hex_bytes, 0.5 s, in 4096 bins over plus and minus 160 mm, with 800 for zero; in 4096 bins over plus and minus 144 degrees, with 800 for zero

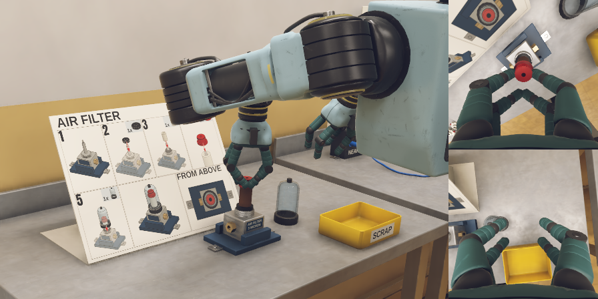R 259 409 1539, -26 90 34, 80 0 60, 50, tips 18 -33 131, 19 33 131, -19 33 131, -19 -33 131. L 76 443 1352, 0 100 0, 100 0 7, 21, tips 18 19 131, 19 -18 131, -19 -7 127, -19 5 127. Base. Camera 585, 2 27 96, 100 -6 0

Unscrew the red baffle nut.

8008048018008008008D080080080080080080080080080080080080087D8D07FC7FE8024A6F22800800800800800800800800800800800800800800800
